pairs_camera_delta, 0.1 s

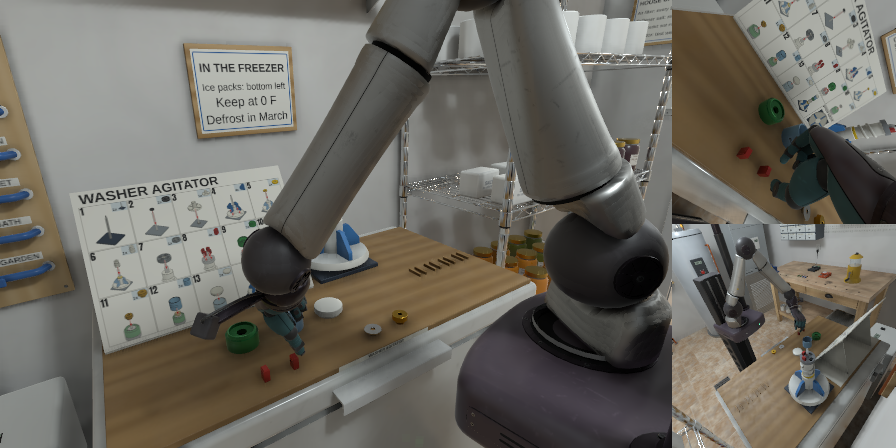R -69 187 601, 33 82 47, -52 -26 81, 14, tips 15 27 125, 15 67 125, 6 44 74, -10 40 66, -21 39 59. Base. Camera 432, -4 -94 -33

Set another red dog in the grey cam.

position x=-1 y=+18 z=+5 rotation rx=+0.0 ry=-0.4 rz=-0.2 grip=+1 thumb thumb_x=+0 thumb_y=+0 thumb_z=+0 index index_x=-1 index_y=+0 index_z=+0 middle middle_x=+0 middle_y=+0 middle_z=+0 ring ring_x=+0 ring_y=+0 ring_z=-1 little little_x=-1 little_y=+0 little_z=-1
